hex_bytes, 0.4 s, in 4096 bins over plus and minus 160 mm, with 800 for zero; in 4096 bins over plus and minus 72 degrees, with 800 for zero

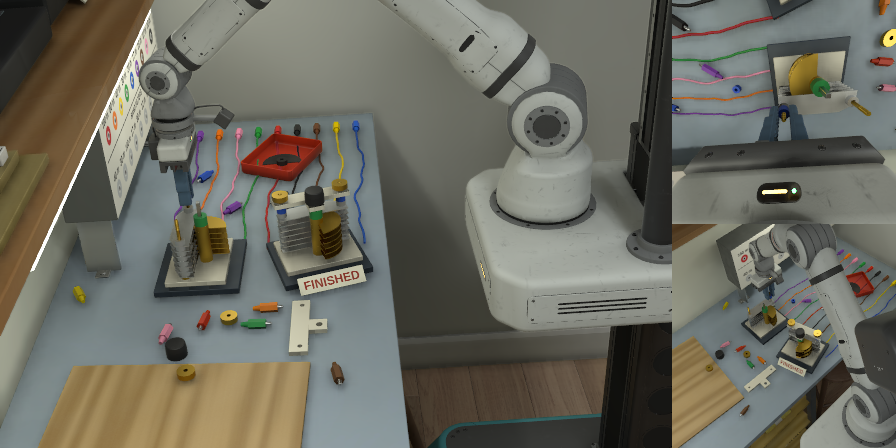R -310 800 1438, 0 100 0, 0 0 -100, 14. Base. Camera 924, -3 52 85, 100 6 0

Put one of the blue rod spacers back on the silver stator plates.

7F880287C800800800EA3800800800
